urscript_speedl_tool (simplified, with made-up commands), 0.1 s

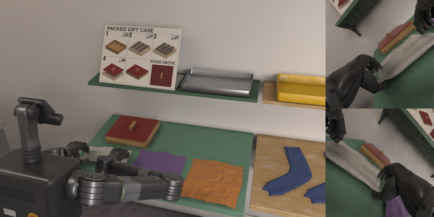R -262 1000 1206, 13 91 40, 18 -42 89, 44, tips 15 16 125, 21 75 126, 4 75 125, -12 76 122, -28 78 109. L -453 1000 1268, 13 90 41, -38 43 -82, 43, tips 15 -18 124, 21 -76 125, 4 -76 125, -13 -77 122, -27 -78 109. Base. Camera 1788, -2 50 86, 100 5 0

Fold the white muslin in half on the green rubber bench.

right: speedl(in_tool([0.001, -0.004, -0.008, 0.00, 0.00, 0.00]), a=5)
right: rq_move(132)
right: set_thumb([-0.002, -0.026, 0.000])
right: set_index([0.002, 0.032, 0.007])
right: set_middle([0.000, 0.030, 0.005])
right: set_ring([0.003, 0.030, -0.005])
right: set_little([-0.001, 0.025, 0.000])
left: speedl(in_tool([0.002, 0.005, -0.007, -0.04, 0.02, -0.01]), a=5)
left: rq_move(137)
left: set_thumb([0.001, 0.027, 0.002])
left: set_index([0.002, -0.026, 0.003])
left: set_middle([0.000, -0.028, 0.004])
left: set_ring([0.000, -0.030, 0.000])
left: set_little([0.004, -0.035, -0.003])
set_base([0.000, 0.000, 0.00])
